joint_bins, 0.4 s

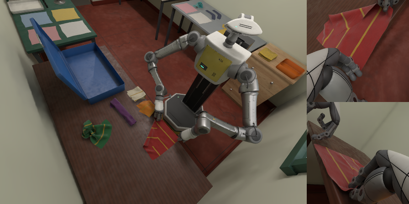R joints 39 40 -69 107 -4 -32 62, 616 8 804, 34 33 -88, 63 61 47, 0, tips 17 40 135, 27 54 136, 8 54 136, -11 47 61. L joints 37 53 -43 119 57 -87 34, 557 243 821, -33 16 -93, -84 41 37, 51, tips 13 -17 134, 26 -84 135, 7 -84 136, -11 -43 72. Torso joints 678. Base. Camera 1053 237 1776, -44 -32 -84, -74 66 14

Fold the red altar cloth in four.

128 128 128 128 128 128 128 0 128 128 128 128 128 128 128 128 128 128 128 128 112 131 133 141 103 150 132 119 128 126 128 128 128 128 128 129 128 128 128 128 128 128 128 128
